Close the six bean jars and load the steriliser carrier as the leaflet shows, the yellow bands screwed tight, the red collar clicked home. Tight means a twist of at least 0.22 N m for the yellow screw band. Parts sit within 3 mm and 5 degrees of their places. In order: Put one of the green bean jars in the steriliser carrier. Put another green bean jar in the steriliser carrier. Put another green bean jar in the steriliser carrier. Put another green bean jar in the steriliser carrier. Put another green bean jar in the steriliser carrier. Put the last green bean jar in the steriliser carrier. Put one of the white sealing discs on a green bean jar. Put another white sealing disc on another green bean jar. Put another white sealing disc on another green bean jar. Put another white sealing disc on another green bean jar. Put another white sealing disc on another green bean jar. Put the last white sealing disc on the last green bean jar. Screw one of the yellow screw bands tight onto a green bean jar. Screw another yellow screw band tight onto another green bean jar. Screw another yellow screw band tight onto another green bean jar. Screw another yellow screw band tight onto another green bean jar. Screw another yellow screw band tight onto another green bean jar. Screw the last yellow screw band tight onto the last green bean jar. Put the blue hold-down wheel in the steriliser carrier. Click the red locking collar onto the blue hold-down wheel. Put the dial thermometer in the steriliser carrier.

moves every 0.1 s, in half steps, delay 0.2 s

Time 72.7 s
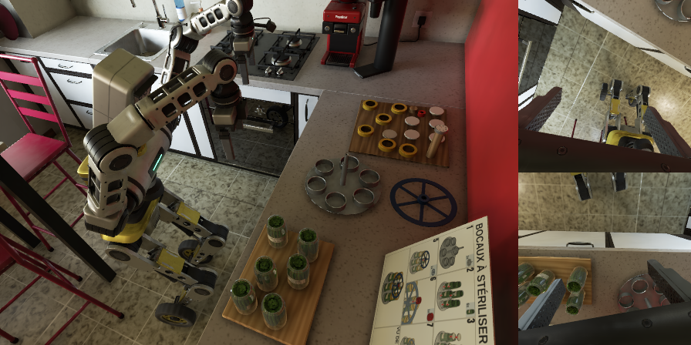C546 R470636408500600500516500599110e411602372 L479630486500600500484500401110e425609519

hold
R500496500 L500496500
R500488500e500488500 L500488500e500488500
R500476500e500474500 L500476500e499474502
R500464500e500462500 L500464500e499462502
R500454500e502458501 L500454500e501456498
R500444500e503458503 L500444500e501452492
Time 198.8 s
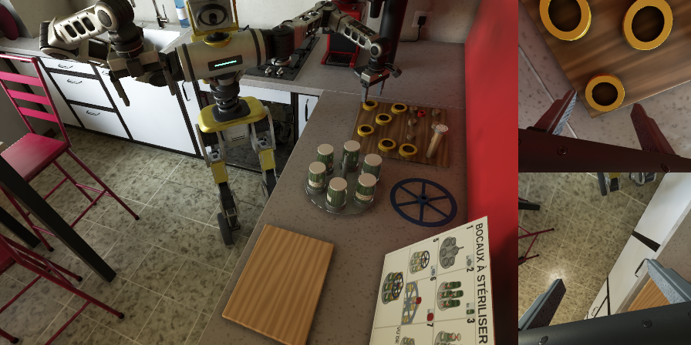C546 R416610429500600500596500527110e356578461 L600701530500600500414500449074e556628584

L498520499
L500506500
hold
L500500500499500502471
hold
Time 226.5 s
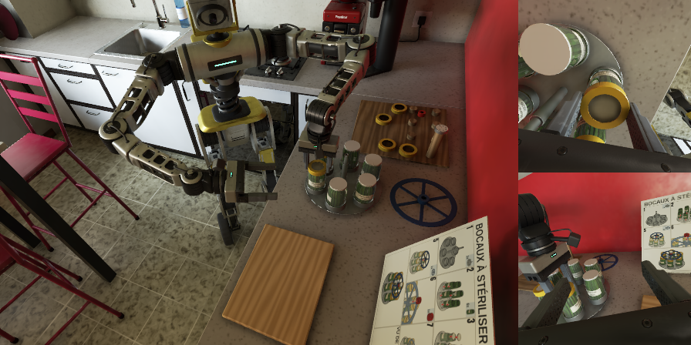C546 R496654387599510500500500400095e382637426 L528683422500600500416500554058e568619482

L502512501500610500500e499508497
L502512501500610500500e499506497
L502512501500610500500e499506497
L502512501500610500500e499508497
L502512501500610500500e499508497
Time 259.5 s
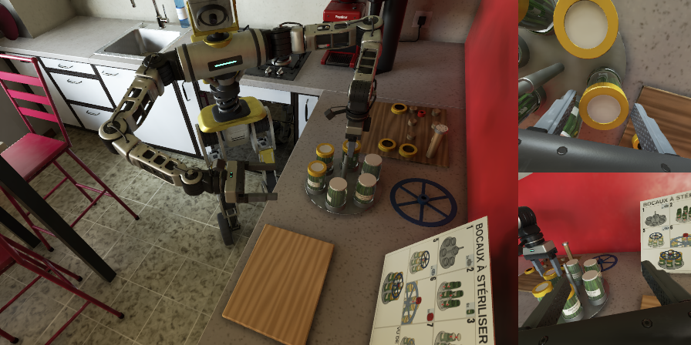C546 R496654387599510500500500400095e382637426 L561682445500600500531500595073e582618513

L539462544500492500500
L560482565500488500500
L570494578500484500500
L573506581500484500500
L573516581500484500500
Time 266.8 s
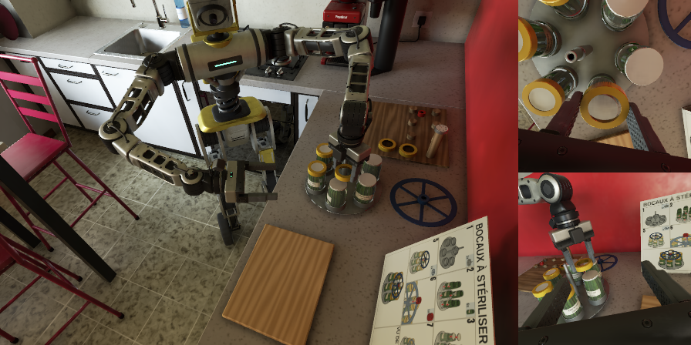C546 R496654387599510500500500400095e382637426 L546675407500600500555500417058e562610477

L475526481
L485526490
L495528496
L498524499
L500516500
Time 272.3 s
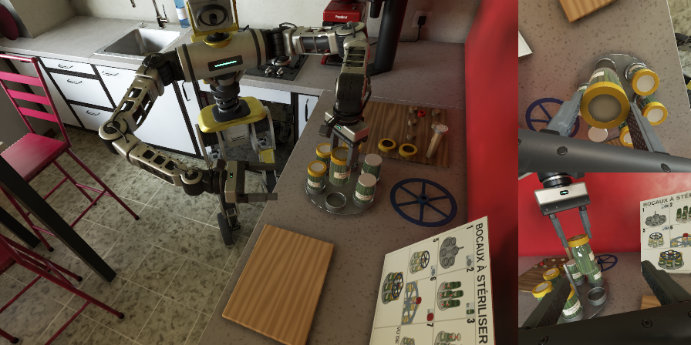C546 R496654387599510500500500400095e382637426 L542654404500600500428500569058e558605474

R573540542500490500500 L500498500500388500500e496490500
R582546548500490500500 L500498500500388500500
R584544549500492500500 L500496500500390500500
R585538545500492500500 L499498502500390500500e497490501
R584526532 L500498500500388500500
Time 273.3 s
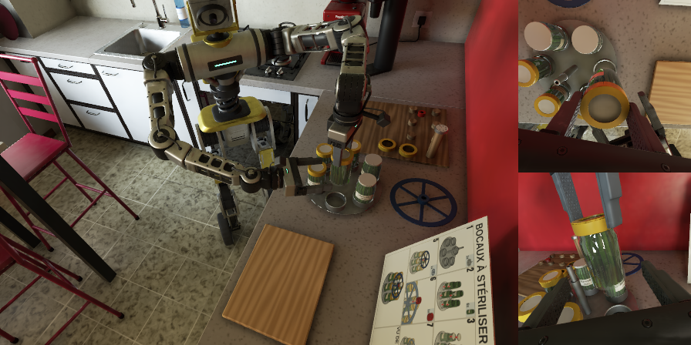C546 R538668403599510511511500401095e418648428 L542654404500600501471501404058e556601474

R537500504 L500498500498434499500
hold
hold
L498498499500500500500
hold
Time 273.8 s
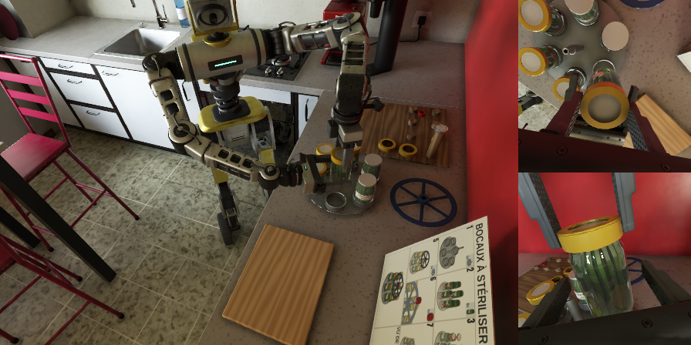C546 R545668404599510510510500401095e428647431 L542654404500600500510500401058e556599474

R500500500500500500460 L499496502
R500500500500500500460
R499498502500500500467
L500498500
L500498500500506500500
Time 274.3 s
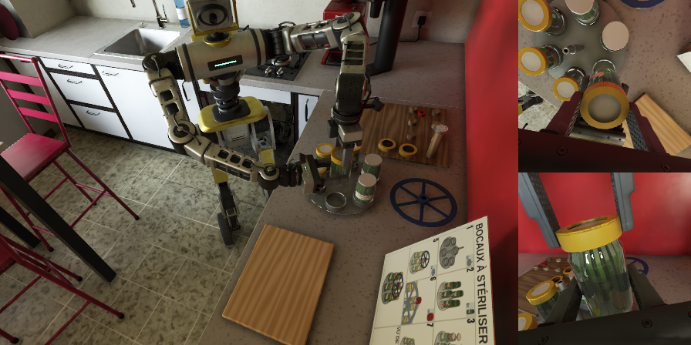C546 R545668404599510510510500401057e428647431 L541654404500600500510500401058e556599475

L500500500500544500500
L500500500500586500500e501504498
L500500500500606500500
L500498500500608500500
L500500500500610500500e503508499
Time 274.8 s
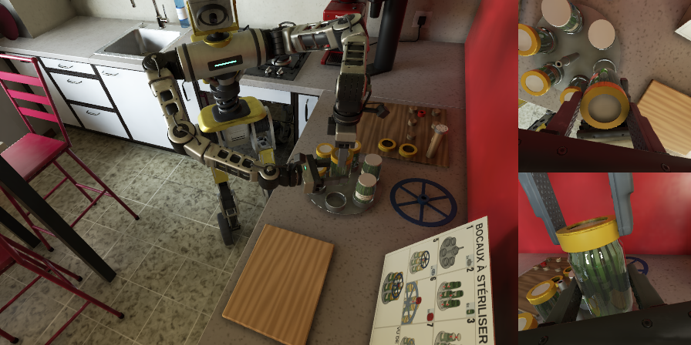C546 R545668404599510510510500401057e428647431 L541654404500600500460500408058e556600474

L500500500500610500500
L500500500500610500500
L500500500500610500500e503510499
L500500500500610500500
L500498500500610500500e500504500
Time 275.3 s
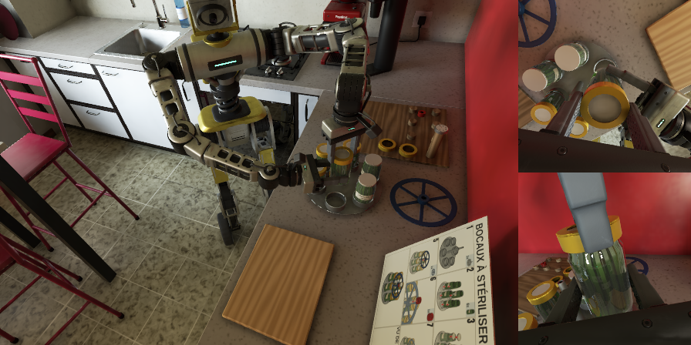C546 R545668404599510510510501401057e428647431 L542654404500600500401500484058e557603474

L498498499500610500500
L498498499500610500500
L500500500499610502500e503504499
L500500500499610502500
L500498500500610500500
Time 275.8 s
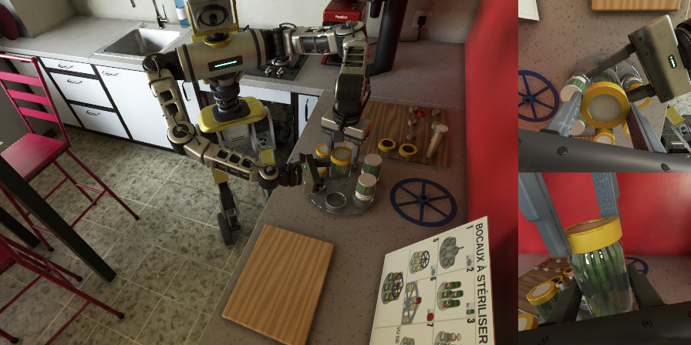C546 R545668404599510510510501401057e428647431 L541654404500600500434500575058e558605474

L498500499500610500500
L498500499500610500500e501504498
L500500500499610502500
L500498500499610502500
L500500500500608500500e500504500
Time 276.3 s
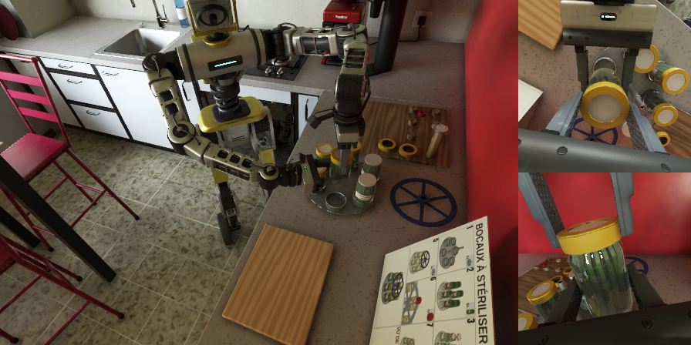C546 R545668404599511510510501401057e428647431 L542654404500600500538500593058e558606474

Re503496497 L498500499500608500500
L498498499500602500500
L500498500500566500500
L499500502500530500500
hold
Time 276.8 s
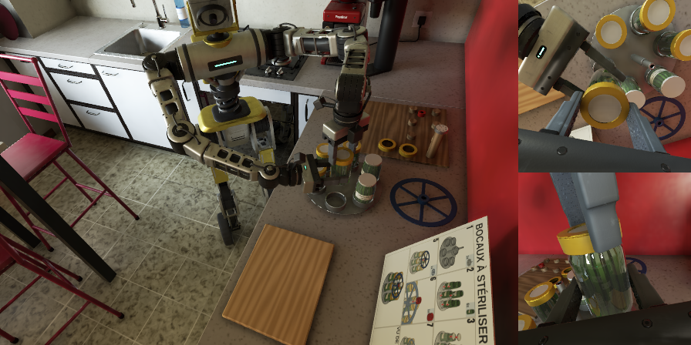C546 R545668404599510507507500400057e427647431 L542654404500600500591500542058e558608473

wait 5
R498498506
hold
hold
hold
R499498504498492499538
hold
R499498504500494500500
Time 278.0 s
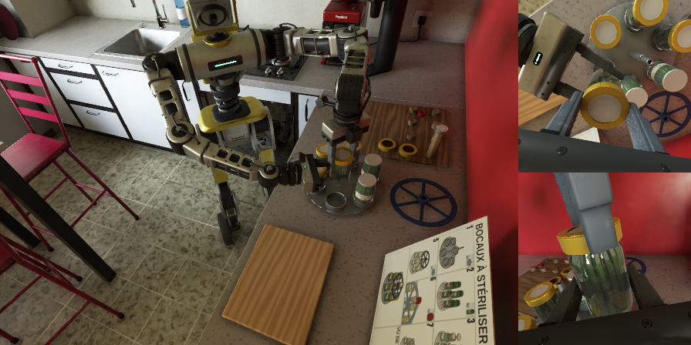C546 R545668404599510508508500400057e427647431 L542654404500600500591500541058e558608473

hold
R484500498 L500496500500480500500
R457500495 L500496500500442500500
R430500491 L498498499500414500500e497492501
R411498490 L497498501500406500500
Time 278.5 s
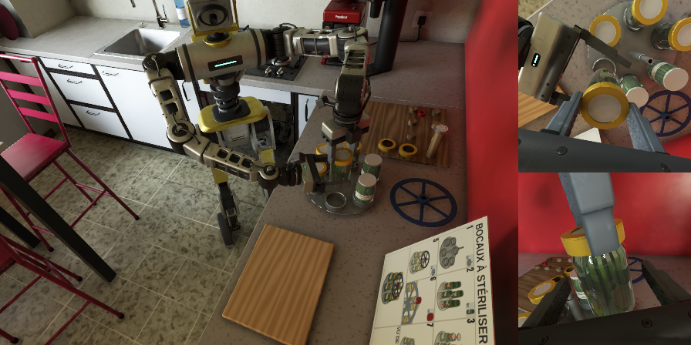C546 R543668404599510511511500401095e423647429 L542654404500600500588500548058e558608473

R404494487500500500500 L499496502500406500500
R404488481500502500500 L499496502500406500500
R428488482 L500498500500426500500e497490501
R465494490 L500498500500462500500
R494498500
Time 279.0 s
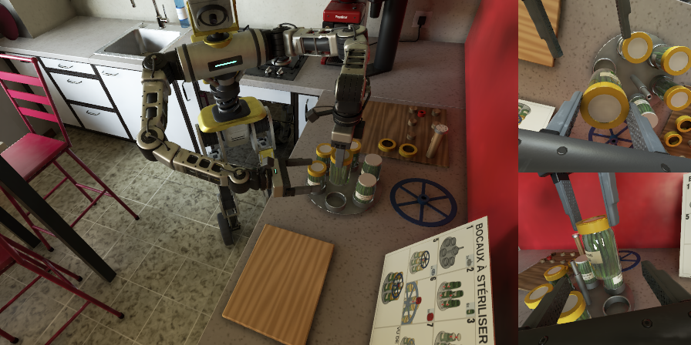C546 R519666400599511509509500400095e400646426 L541654404500600500522500597058e558606474

hold
hold
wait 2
R499500497
hold
hold
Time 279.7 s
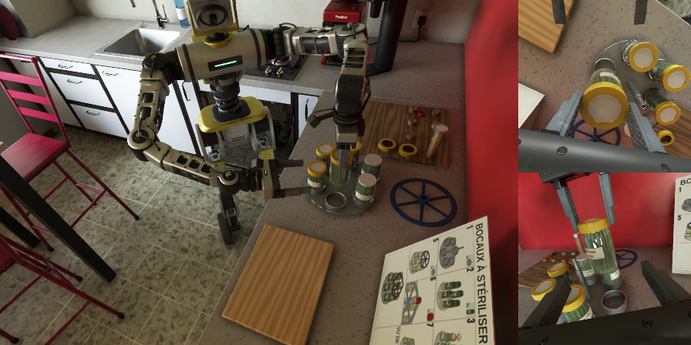C546 R517666400599511510510500400095e399646426 L541654404500600500513500599058e558606474

hold
R468484483500504500500 L497522501
R435466463500508500500 L497550501
R420456453500510500500e431462500 L497574501
R425458457500510500500e439460501 L497582501
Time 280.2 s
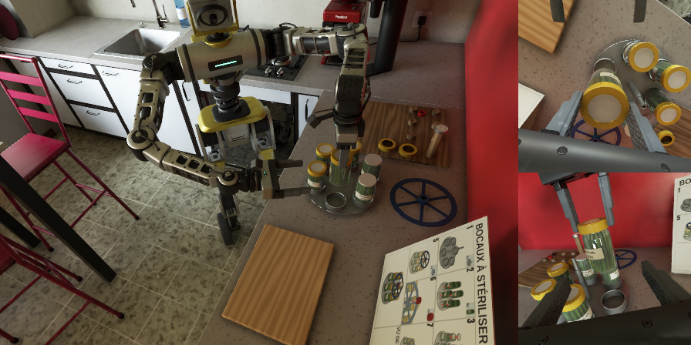C546 R511662396599511507507500400095e393643426 L541660404500600500513500599058e559608474

R436462461500508500500e451470504 L499578502
R450470469500506500500e463484507 L500564500
R472484484e481490503 L500548500
L500538500
R500500500 L500532500
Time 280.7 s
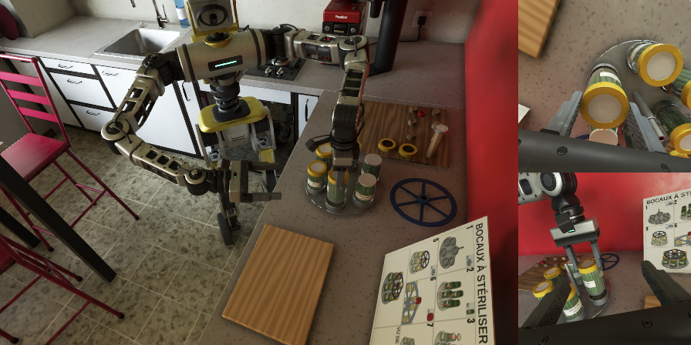C546 R496654387599511500500500400095e382636426 L541677404500600500513500599058e560617473

L500528500
L500516500
hold
hold
hold
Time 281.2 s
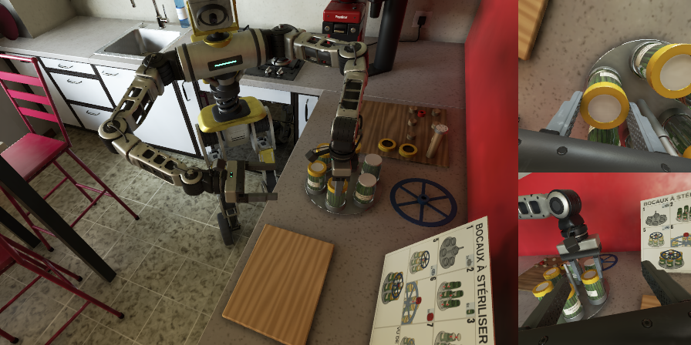C546 R496654387599511500500500400095e382636426 L541684404500600500513500599058e560620473

hold
L499502502500500500515
hold
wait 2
L500494500
L502468501500498500500
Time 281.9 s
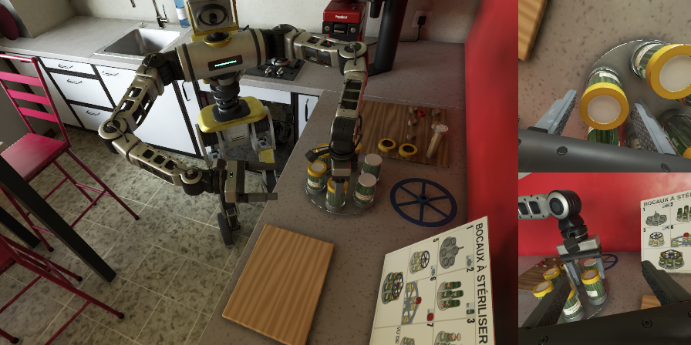C546 R496654387599511500500500400095e382636426 L541685404500600500513500599073e560620473

L505436504500494500500
L514418514500482500500
L526420528500468500500e520456530
L541446542500448500500
L553476556502434501500
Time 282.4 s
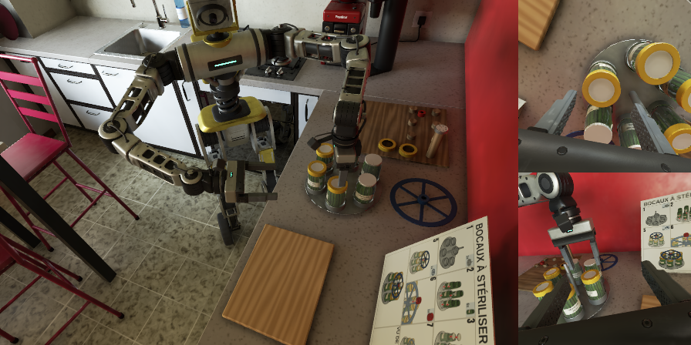C546 R496654387599511500500500400095e382636426 L544669407500600500500500600073e563612477

L559494562502426501500
L561500563500424500500
L561504563500422500500e540500568
L561506563502422501500e533500567
L561514563502422501500e530506566
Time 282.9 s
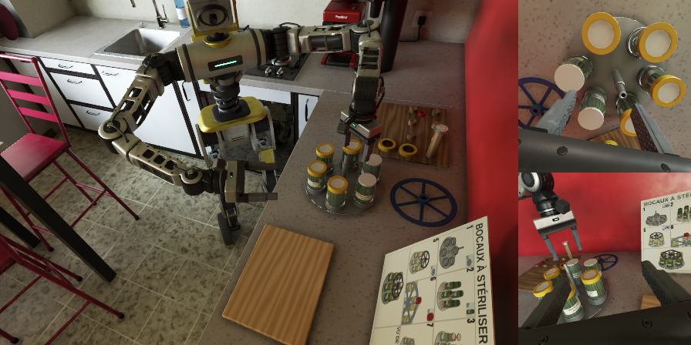C546 R496654387599511500500500400095e382636426 L559666423500600499438501579073e574611494

L560522565500422500500
L563526564500422500500
L563526564502422501500
L561528563502422501500
L560532565501422498500
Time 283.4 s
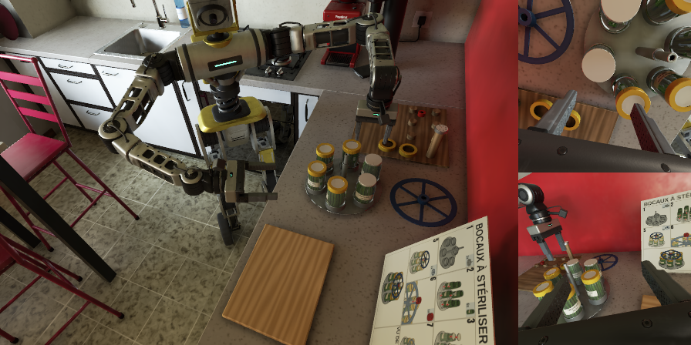C546 R496654387599511500500500400095e382636426 L575672440500600500402500518073e581615512

L561546563501424498500
L559560562500424500500
L558568560500426500500
L556568559500428500500
L550560552500438500500
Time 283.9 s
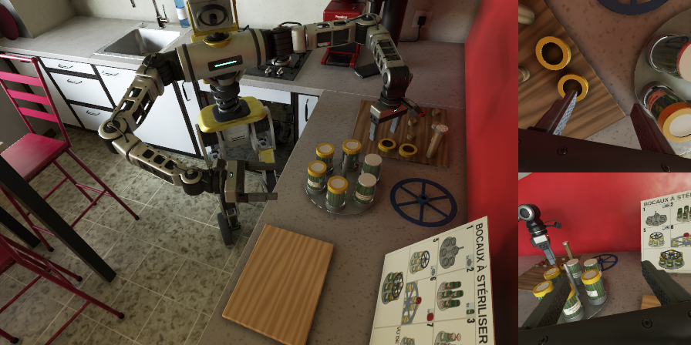C546 R496654387599511500500500400095e382636426 L591685457500600500413500450073e583622528

L539548542500450500500
L523528522500472500500
L508510507
hold
hold
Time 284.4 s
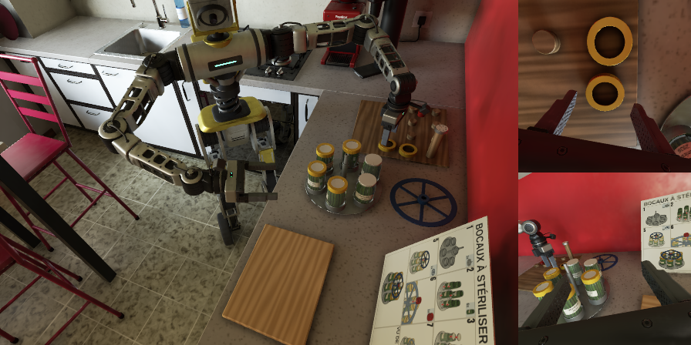C546 R496654387599511500500500400095e382636426 L599695466500600500437500422073e583624534

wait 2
L500524500
L501548498
L500552500e502500484
L501538498e503498486
L500520500e503500493
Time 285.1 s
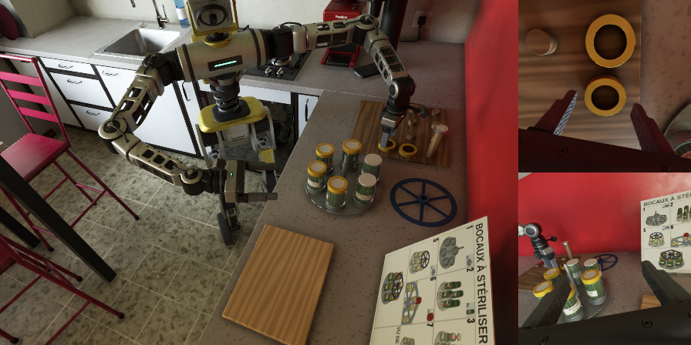C546 R496654387599511500500500400095e382636426 L599702465500600500437500422073e583625532

Le503502499
hold
hold
hold
L500500500500500500472
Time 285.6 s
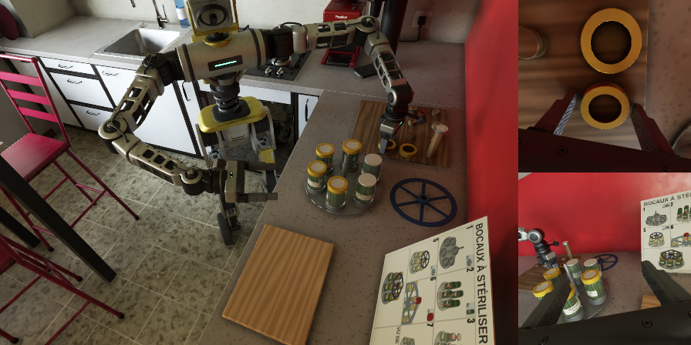C546 R496654387599511500500500400095e382636426 L599705465500600500437500423073e583625531

hold
hold
hold
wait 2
L497468497500496500500
L494436489500490500500
